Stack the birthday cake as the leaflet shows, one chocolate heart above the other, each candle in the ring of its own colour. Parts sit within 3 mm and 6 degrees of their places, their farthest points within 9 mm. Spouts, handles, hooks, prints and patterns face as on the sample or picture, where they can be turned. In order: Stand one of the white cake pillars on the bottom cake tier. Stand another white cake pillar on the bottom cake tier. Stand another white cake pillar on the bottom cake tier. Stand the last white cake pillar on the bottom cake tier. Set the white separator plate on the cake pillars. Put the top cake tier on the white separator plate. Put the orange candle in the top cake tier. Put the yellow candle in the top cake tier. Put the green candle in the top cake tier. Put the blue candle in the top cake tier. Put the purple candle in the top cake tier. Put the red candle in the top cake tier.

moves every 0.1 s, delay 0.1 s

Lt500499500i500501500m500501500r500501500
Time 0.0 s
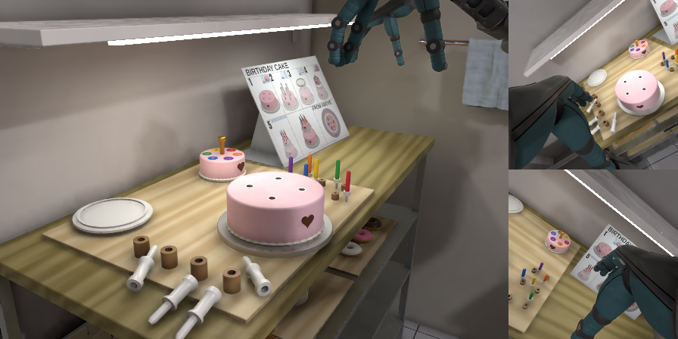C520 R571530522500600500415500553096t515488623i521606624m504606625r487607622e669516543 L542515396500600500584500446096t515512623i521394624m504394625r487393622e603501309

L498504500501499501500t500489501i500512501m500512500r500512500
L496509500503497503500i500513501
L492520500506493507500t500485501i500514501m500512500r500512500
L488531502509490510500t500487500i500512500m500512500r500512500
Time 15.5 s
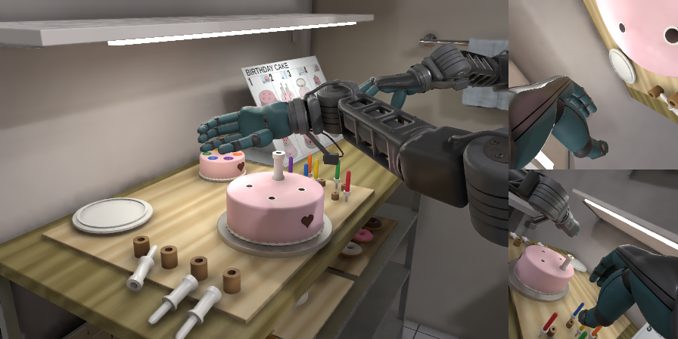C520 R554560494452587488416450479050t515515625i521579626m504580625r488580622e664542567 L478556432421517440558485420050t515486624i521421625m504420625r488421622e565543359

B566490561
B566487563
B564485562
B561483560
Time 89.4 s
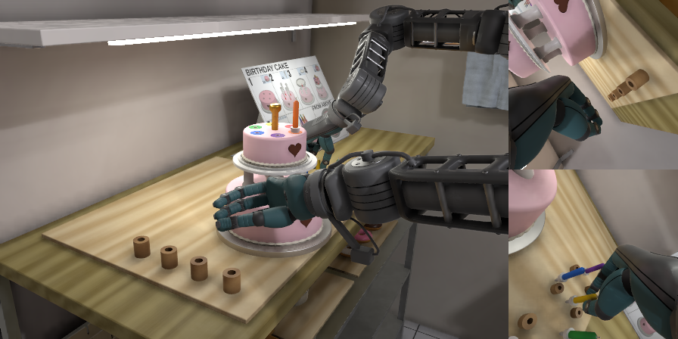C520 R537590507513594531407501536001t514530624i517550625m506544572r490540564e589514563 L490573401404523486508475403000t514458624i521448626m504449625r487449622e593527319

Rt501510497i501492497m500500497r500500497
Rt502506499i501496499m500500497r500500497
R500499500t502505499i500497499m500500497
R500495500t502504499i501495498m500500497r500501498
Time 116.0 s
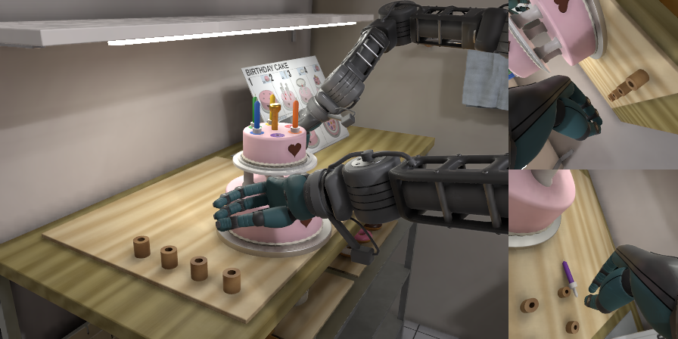C520 R522590512497594534401501488000t515540624i516559625m507544574r490540566e596511570 L490573401404523486508475403000t514458624i521448626m504449625r487449622e593527319

R500494500t500503500i500496500
R500487497t500502500i500496500
R499477491i500496500
R497466483i501495500
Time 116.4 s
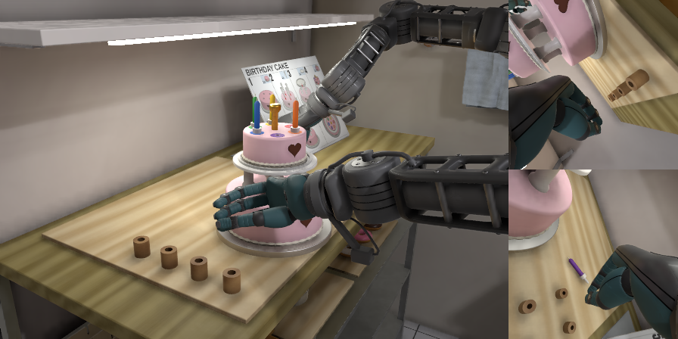C520 R522583510497594534401501488000t515542625i516555626m507544574r490540566e596509570 L490573401404523486508475403000t514458624i521448626m504449625r487449622e593527319

R495458475t500503499i500497499
R495453469t501508497i501493497m500500498r500501499 Lt501497498
R495451466i501492497m500500497r500500497e484476480
R495451465500499500500t501505499i501497499m500500497r500500497e484476478
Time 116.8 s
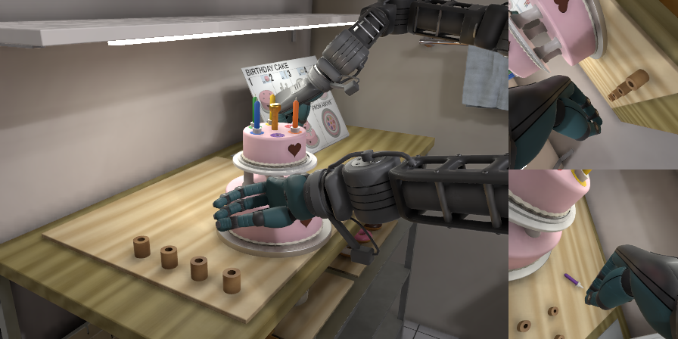C520 R520566499497594534401501488000t515541625i517551625m507544573r490540564e591501564 L490573401404523486508475403000t514458624i521448626m504449625r487449622e593527320

R494451466t500502499i500501500r500500498e485476476
R494452466t500502499m500500501r500500501e485476474
R494451466r500500502
R494451465m500500502r500500503
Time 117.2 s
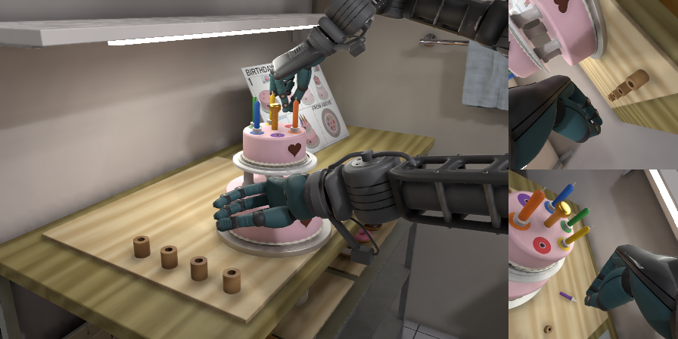C520 R517543483496594534401501487000t515539625i517551625m507544572r490540564e585491553 L490573401404523486508475403000t514458623i521448625m504449625r487449622e593527320

R494452465t500504499i500501500m500500502
R494454464
R494459461500500501500
R493471457
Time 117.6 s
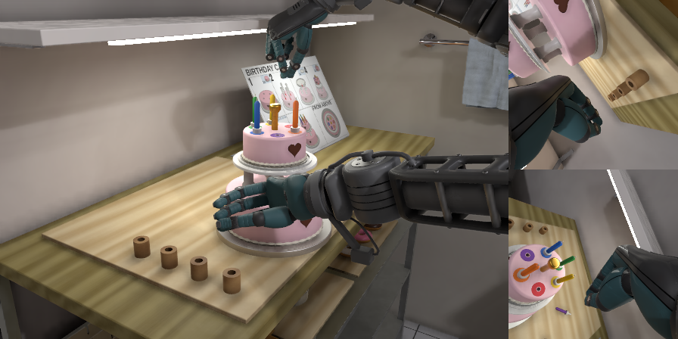C520 R515526469496594534401500488000t515539625i517551625m507544574r490540566e580483539 L490573401404523486508475403000t514458623i521448625m504449625r487449622e593527320

R492489453t500503499
R492507454
R493523461
R495530472
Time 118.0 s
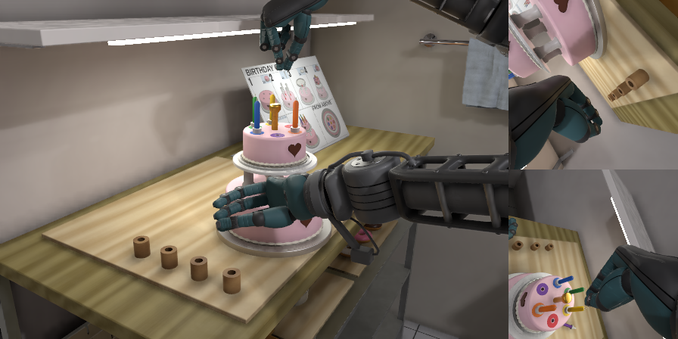C520 R512527451496594534401501488000t514539625i517551625m507544574r490540566e574482522 L490573400404523486508475403000t514458623i521448625m504449625r487449622e593527320

R497527483t500504499
R499518491
R499508497
hold
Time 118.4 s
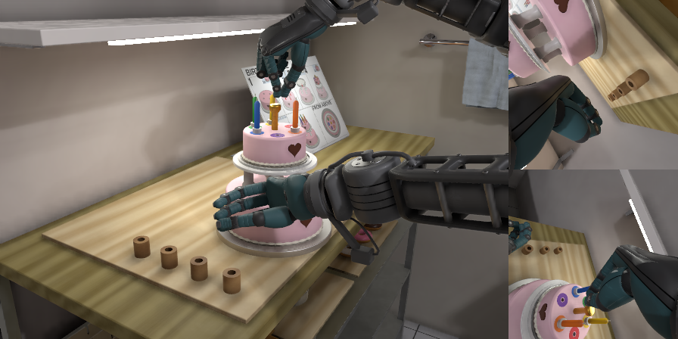C520 R511535446496594534401500487000t514539625i517551625m507544574r490540566e572486518 L490573401404523486508475403000t514458623i521448625m504449625r487449622e593527320

Rt500503499
hold
hold
hold
Rt500504499
hold
hold
hold
hold
Rt500503499
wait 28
Rm500500499
hold
hold
Lt501497500
hold
hold
Lt501496499
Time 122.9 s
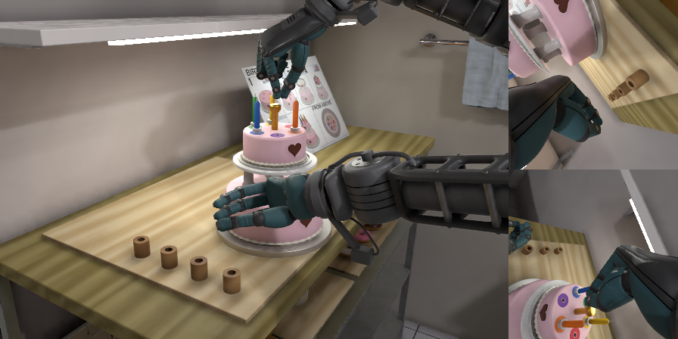C520 R511535446496594534401500487000t514539625i517550625m507544573r490540565e572486518 L490573401404523486508475403000t514458624i521448626m504449625r487449622e593527320

hold
Rr500500499
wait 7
Lt501497499
hold
hold
hold
hold
hold
R502497508500501500500t500502499i500503501
R504494518500502500500t500494500i499511502r500500501
R507492534500505500500t500484500i498520502m500500501
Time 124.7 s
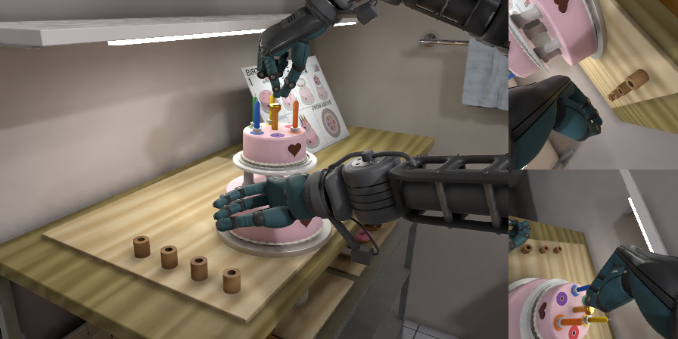C520 R512534451496594534401500489000t514537624i517555627m507544573r490540565e573485521 L490573400404523486508475403000t514458624i521448626m504449625r487449622e593527320

R510493546500507500500t500480500i498523501
R511500553500508499500t500485500i498520500
R511509555500508499500t500493499
R511520553500508499500i500501498
